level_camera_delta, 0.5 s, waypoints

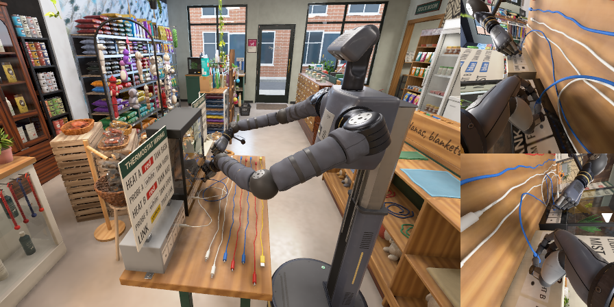R -103 599 1266, -64 76 6, -10 0 -100, 1, tips 20 35 107, 19 57 107, 6 45 62, -10 44 56, -22 42 51. L -135 599 1008, -64 76 8, -13 0 -99, 1, tips 18 -35 106, 19 -57 107, 7 -45 63, -10 -43 55, -22 -42 51. Base. Camera 1526, 0 41 91, 100 0 0

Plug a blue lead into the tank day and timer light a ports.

R502502500500501502506t500496501i500504500m500500500r500500499l500500500 L503503499500499502506t500504501i501497500m500500500r500499500l501500500 B500500500
